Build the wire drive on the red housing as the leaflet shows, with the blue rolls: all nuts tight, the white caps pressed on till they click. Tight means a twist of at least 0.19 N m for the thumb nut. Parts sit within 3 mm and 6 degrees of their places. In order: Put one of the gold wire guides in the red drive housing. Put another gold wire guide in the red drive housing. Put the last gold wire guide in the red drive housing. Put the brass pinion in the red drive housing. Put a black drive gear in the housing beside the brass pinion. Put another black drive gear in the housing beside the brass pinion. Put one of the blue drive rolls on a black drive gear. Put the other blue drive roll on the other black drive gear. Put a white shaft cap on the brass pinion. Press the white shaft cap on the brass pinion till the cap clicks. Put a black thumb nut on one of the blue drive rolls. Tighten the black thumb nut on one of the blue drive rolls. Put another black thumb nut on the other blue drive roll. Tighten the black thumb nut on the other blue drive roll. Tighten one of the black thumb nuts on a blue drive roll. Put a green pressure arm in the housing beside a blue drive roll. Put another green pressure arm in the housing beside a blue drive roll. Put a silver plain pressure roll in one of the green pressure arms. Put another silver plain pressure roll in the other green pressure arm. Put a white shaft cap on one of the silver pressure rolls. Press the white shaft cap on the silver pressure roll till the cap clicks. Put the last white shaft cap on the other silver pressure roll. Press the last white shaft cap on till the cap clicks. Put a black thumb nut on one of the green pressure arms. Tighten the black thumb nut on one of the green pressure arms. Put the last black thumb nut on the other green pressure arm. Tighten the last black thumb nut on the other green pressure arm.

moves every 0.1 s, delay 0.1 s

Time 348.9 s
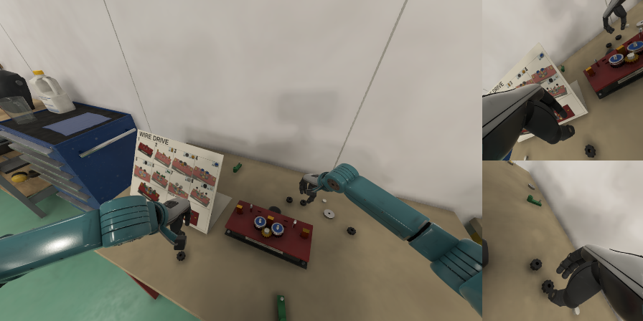C537 R568635367500600500488500599033t515522624i523571625m506571625e607585280 L459611316500600501488501401009t515470624i515436625m506457574e390573266

L446498492499492500500
L446498492500492501500
L446498493500493501500
L446498492500493500500
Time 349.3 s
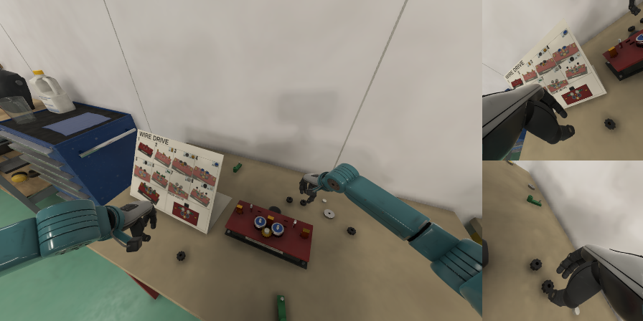C537 R568634367500600500488500599034t515522624i523571625m506571625e607585280 L437610313500600501499501400009t515470624i515436625m506457574e377565249

L445498492500493500500
L446499492500494500500
L449499493500495500500
L453499494500496500500
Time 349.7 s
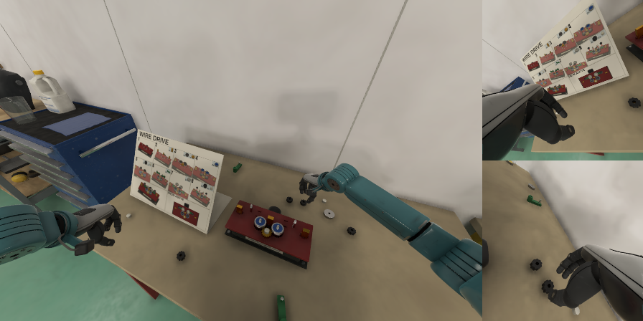C537 R568634367500600500488500599034t515522624i523571625m506571625e607585280 L414609309500600501508501400009t515470624i515436625m506457574e369554231

L464499496500497500500
L476499497500498500500
L488500498
L495500499
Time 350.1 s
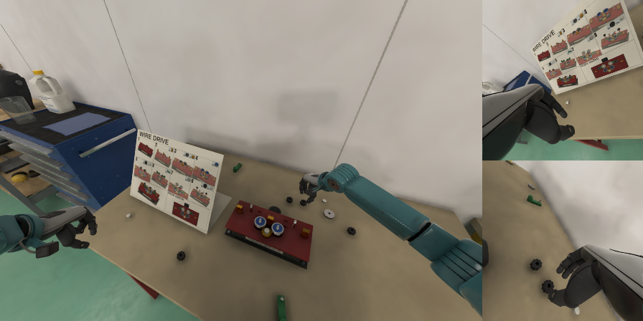C537 R568634367500600500488500599034t515522624i523571625m506571625e607585280 L401609307500600501512501401009t515470624i515436625m506457574e368546221

L499500500
hold
hold
R500506501
R500513502
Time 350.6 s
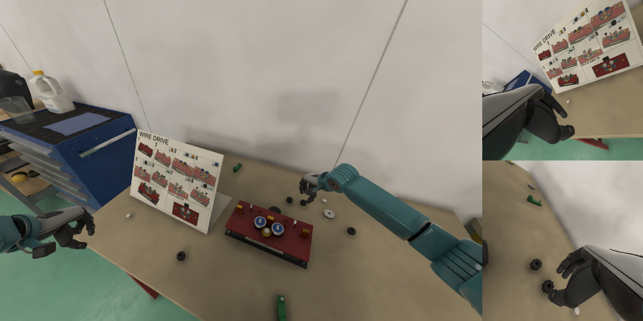C537 R568635367500600500488500599034t515522624i523571625m506571625e607585280 L401609307500600501512501401009t515470624i515436625m506457574e368545220

R500519502
R500520501
R499518500
R500514499
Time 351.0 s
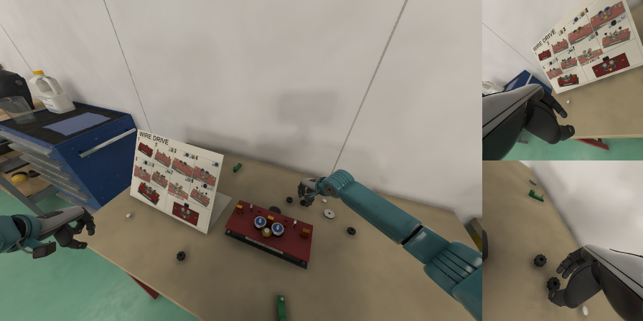C537 R568642368500600499488501599034t515522624i523571625m506571625e605588280 L401609307500600501512501401009t515470624i515436625m506457574e368545220

R500508500501500500500
hold
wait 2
Rt500505500i500496500m500496500
hold
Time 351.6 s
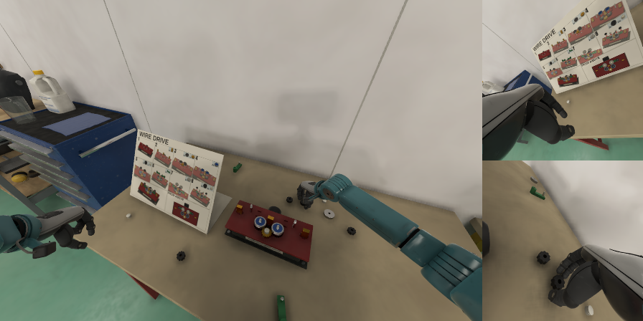C537 R568645368500600500488500599034t515522624i523571625m506571625e604589279 L401609307500600501512501401009t515470624i515436625m506457574e368545220

Rt500505500i500496500m500496500
Rt500504500i500495500m500496500
Rt500504500m500496500
Rt500504500i500495500m500496500
